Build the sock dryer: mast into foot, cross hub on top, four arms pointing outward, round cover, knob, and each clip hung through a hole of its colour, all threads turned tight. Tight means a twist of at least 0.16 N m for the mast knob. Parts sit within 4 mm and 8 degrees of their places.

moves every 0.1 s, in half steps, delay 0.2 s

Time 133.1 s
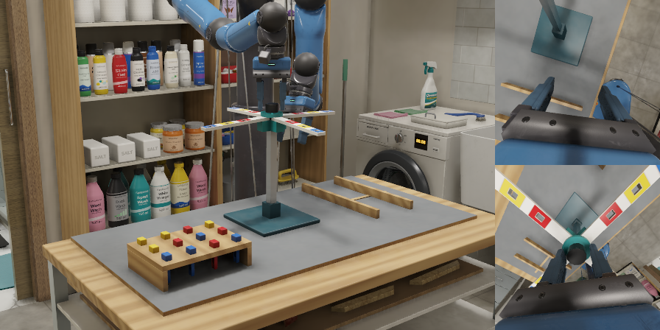C516 R518577675499600500400499495046e484533745 L533609720478592468432509573084e554594808

hold
hold
hold
hold
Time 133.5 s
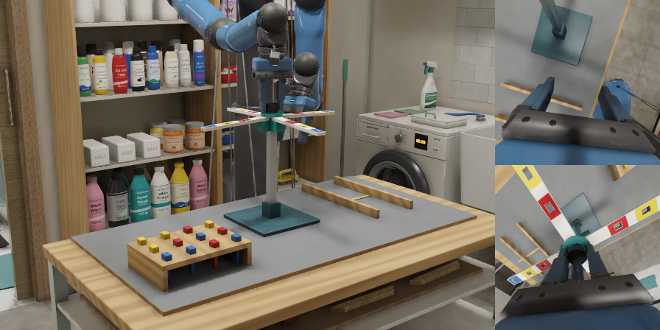C516 R518577675499600500403499477033e484533746 L533609720478592468432509573084e554594808

hold
R499500501500546500500
R499500501500592500500
R500500500500608500500
R500500500500610500500
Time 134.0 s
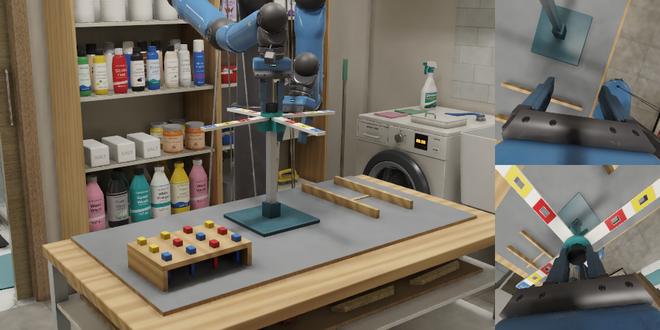C516 R518577675500600500400500501033e484533746 L533609720478592468432509573084e554594808

R500500500499610501500
R499498501499610501500
R499498501499610501500
R499498501499610501500
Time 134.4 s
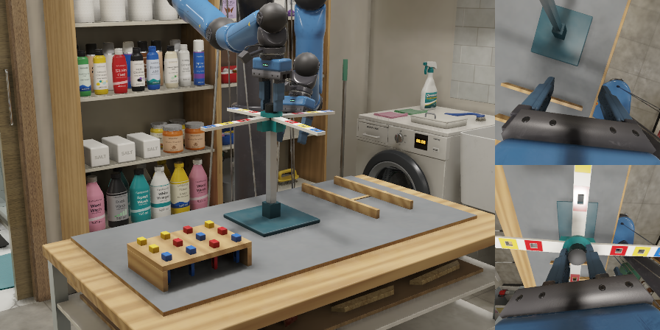C516 R518577675500600500433500574033e484532745 L533609720478592468432509573084e554594808

R499498501499610501500
R500498500499610501500
R500498500500612500500
R499498501499610501500
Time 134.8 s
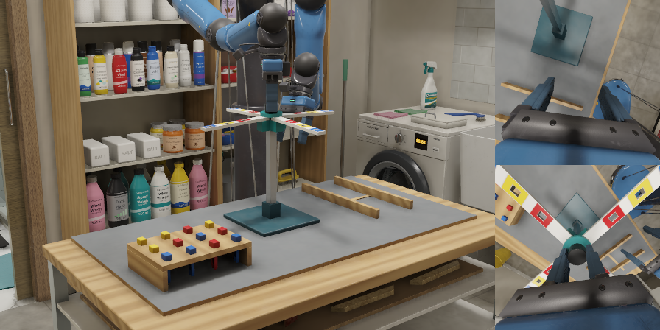C516 R518577675500600500510500600033e484533746 L533609720478592468432509573084e554594808

R499498501499610501500
R500498500499610501500
R499498499499610501500
R497498500499610501500
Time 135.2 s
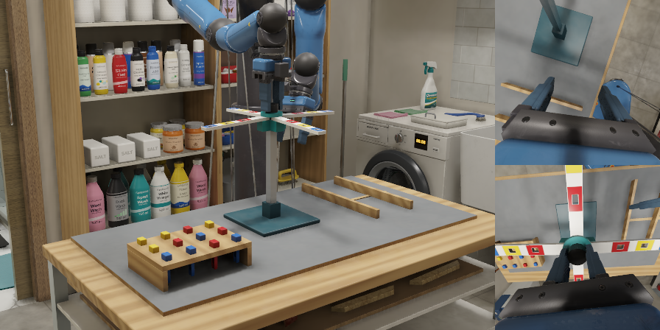C516 R518577675500600501581500559033e484533746 L533609720478592468432509573084e554594808

R497498500499610501500
R499498501499610501500
R499498501500610503500
R499498501500610503500
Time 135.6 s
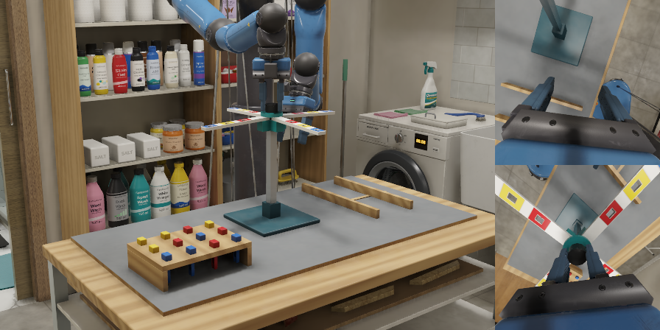C516 R518577675500600500598500480033e484533746 L533609720478592468432509573084e554594808

R499498501500610503500
R499498501500612503500
R500498503499610501500
R500498503500610500500
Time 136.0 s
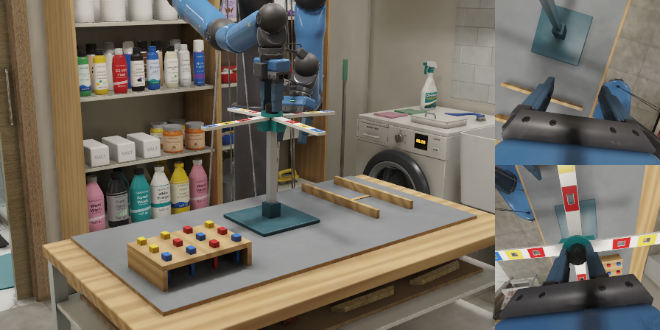C516 R518577674500600500551500414033e484533746 L533609720478592468432509573084e554594808

R499498501500610500500
R499498501500610500500
R499498501500610500500
R499498501499604501500
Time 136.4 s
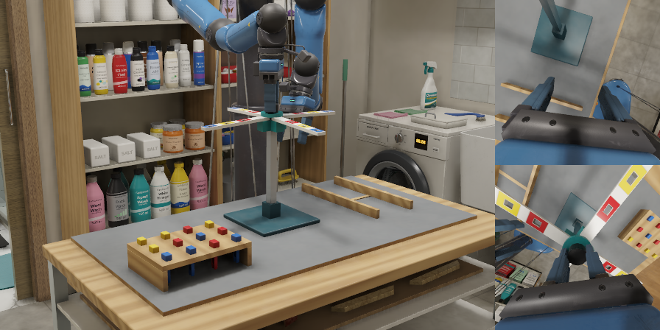C516 R518577675500600500471500404033e484533746 L533609720478592468432509573084e554594808

R499498501499564501500
R500498500500522500500
hold
hold
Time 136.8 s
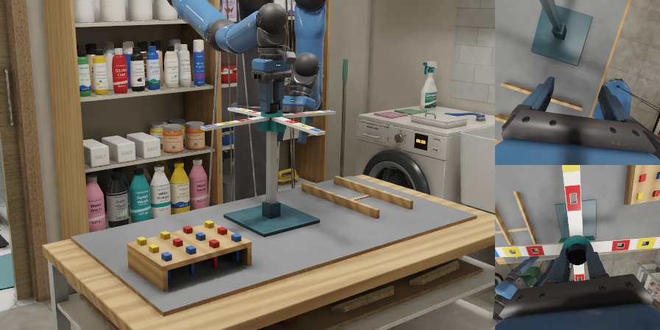C516 R518577675500600500422500437033e484533746 L533609720478592468432509573084e554594808

hold
hold
R500496503
hold
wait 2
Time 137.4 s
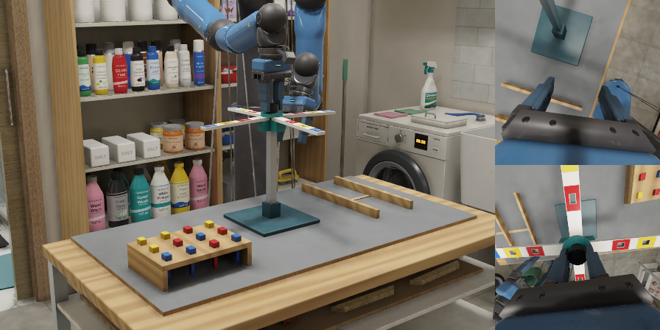C516 R518577675500600500422500438033e484533746 L533609720478592468432509573084e554594808

R500496500500500500513
hold
hold
hold
hold
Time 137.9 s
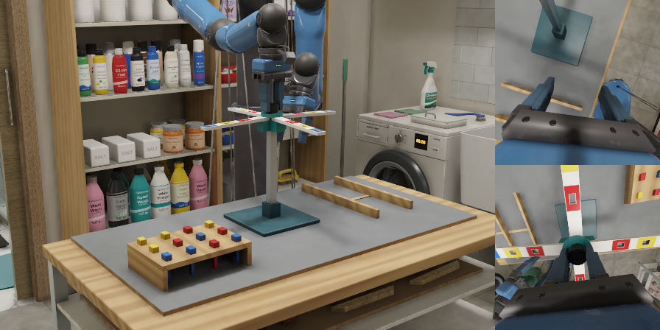C516 R518577675500600500422500437033e484533746 L533609720478592468432509573084e554594808

hold
R499500501501476501500
R499500501501432501500
R501498501500400500500
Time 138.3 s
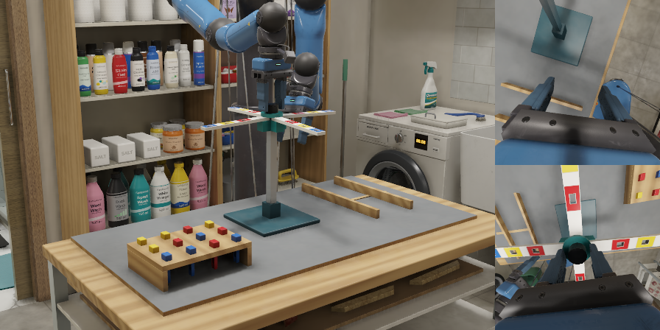C516 R518577675500600500423500436046e484533745 L533609720478592468432509573084e554594808

R501500501500390500500
R500500500500390500500
R500498500500390500500
R500498500500390500500
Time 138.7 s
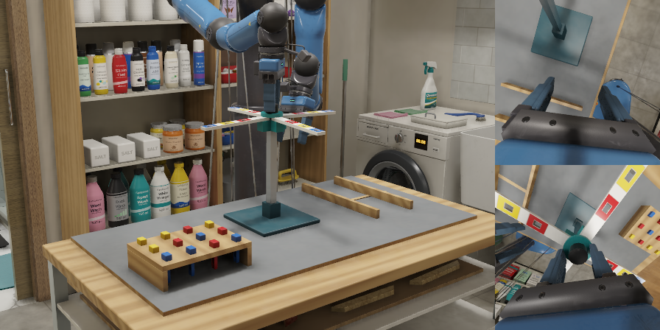C516 R518577675499600500486500401046e485532746 L533609720478592468432509573084e554594808

R499500501501390499500
R499500501501390499500
R500500500500390500500
R500500500500390500500
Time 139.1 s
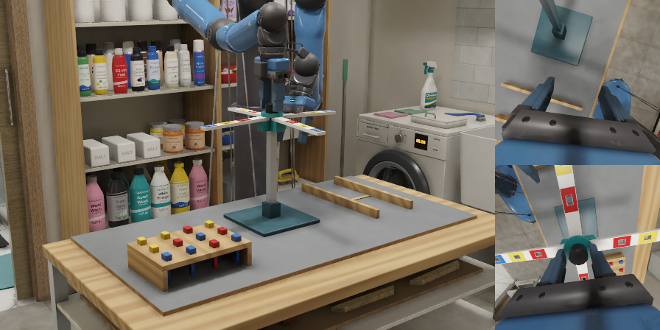C516 R518577675500600500564500423046e484533746 L533609720478592468432509573084e554594808

R500500500500390500500
R500498500500390500500
R500498503501390501500
R500500503501390501500
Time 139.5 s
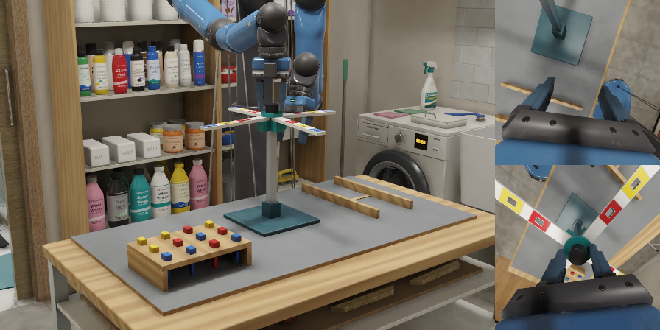C516 R518577675500600500600500496046e484533746 L533609720478592468432509573084e554594808

R500500500500390500500
R500500500500390500500
R500498500500390500500
R500500500500392500500
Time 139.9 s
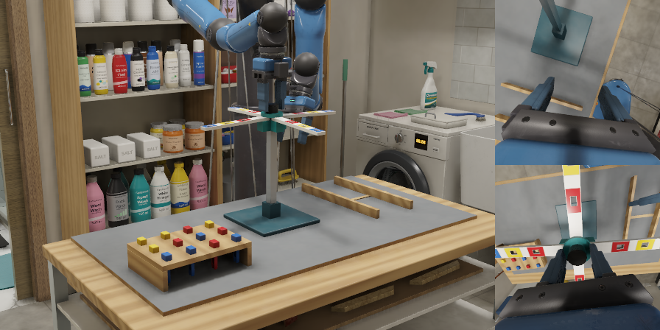C516 R518577675499600500577500564046e485533746 L533609720478592468432509573084e554594808

R500500500500390500500
R499500501501390501500
R499498501501390501500
R500498500501390499500
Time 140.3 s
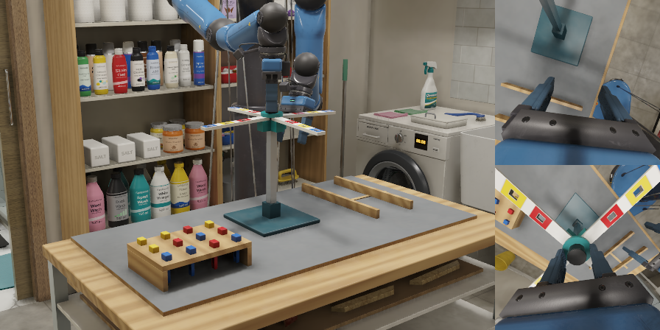C516 R518577675500600500494500600046e484533746 L533609720478592468432509573084e554594808

R500498500501390499500
R500500500500390500500
R500500500500390500500
R500500500500390500500
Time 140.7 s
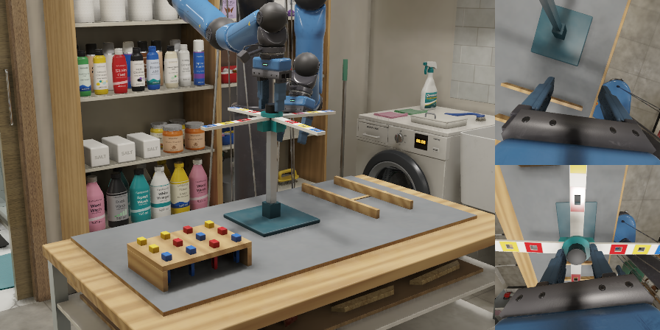C516 R518577675500600501429499571046e484532745 L533609720478592468432509573084e554594808

R500498500500390500500
R501500501500416500475
R501500501500460500500
hold
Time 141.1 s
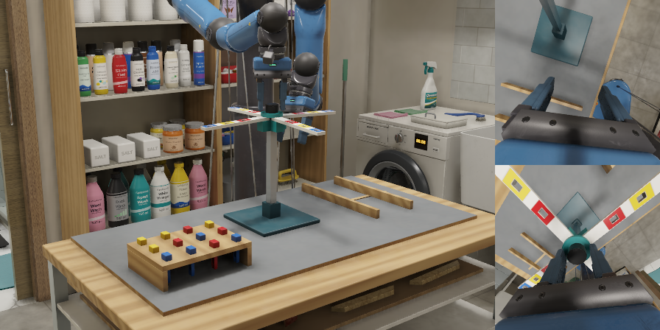C516 R518577675499600500401499487046e485533745 L533609720478592468432509573084e554594808

R499500501
hold
hold
hold
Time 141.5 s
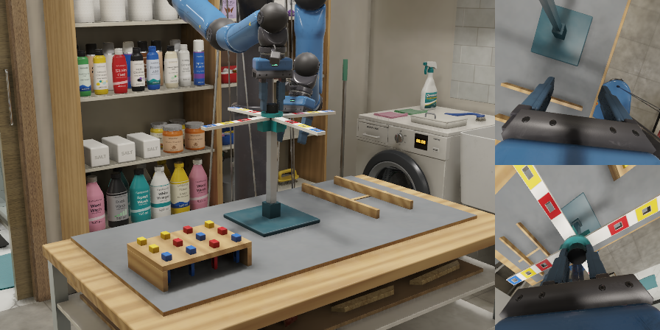C516 R518577675499600500403499477033e485533746 L533609720478592468432509573084e554594808

hold
R500500500
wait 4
R500502500
hold
hold
R499502499500542500500
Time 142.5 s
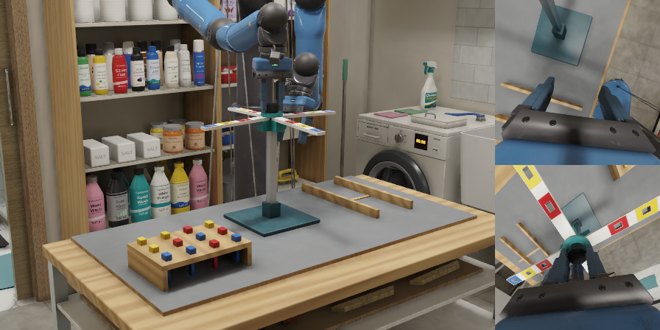C516 R518577675499600500403499478033e485533746 L533609720478592468432509573084e554594808

R499502499500584500500
R500502500500600500500
R500502500500602500500
R499502501500604500500
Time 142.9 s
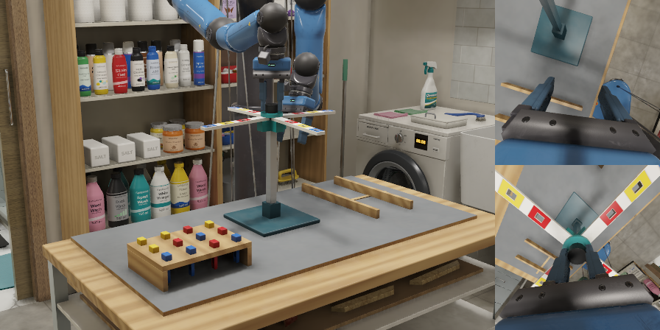C516 R518577675500600500400500508033e484532745 L533609720478592468432509573084e554594808

R497502500499604501500
R497502500499602501500
R500502500500602500500
R500502500500602500500
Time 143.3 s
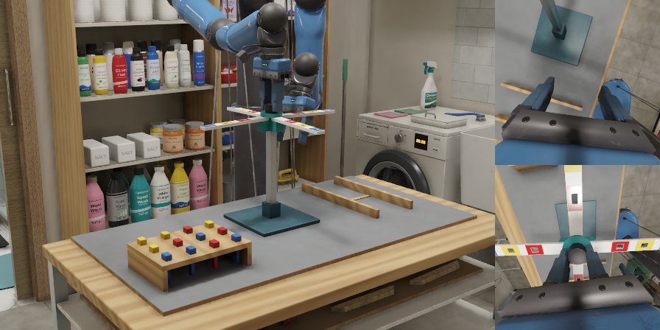C516 R518577675500600500434500575033e484533746 L533609720478592468432509573084e554594808

R499502501500602500500
R499502501500600500500
R500502500500600500500
R500502500499602501500
